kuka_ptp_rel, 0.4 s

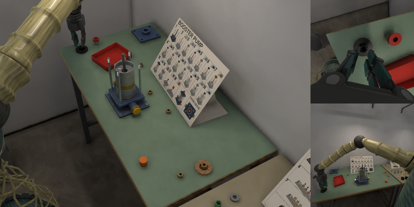R joints 106 -6 40 69 -48 -53 -157, 837 148 66, -1 -1 -100, 49 -87 0, 24. Torso joints 705. Base. Camera -225 -954 1112, 60 36 -71, 52 -86 0

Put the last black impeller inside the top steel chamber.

PTP_REL {A1 -3.35, A2 -1.47, A3 -0.59, A4 -4.23, A5 -0.13, A6 -0.03, A7 -1.18}
GRIP(36.0)
